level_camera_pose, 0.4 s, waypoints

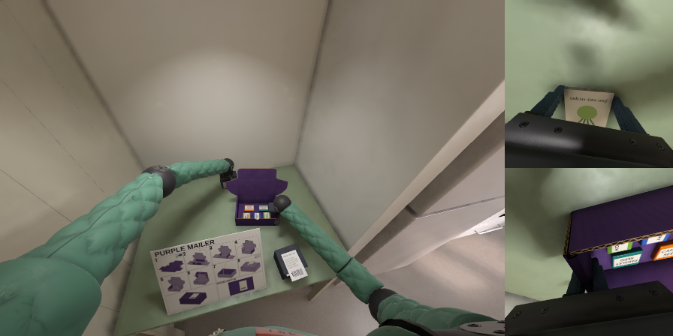R 146 874 589, -1 91 42, -100 0 -1, 13. L -165 897 818, -3 99 10, -97 0 -25, 87. Base. Head -5 41. Camera 913, 0 67 75, 100 0 0
R537719397499591542400500499013 L459724454497599510403500475087 B500500500 E500500

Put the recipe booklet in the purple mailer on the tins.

R536719397499591542400500499000 L459724455497599510403500475077
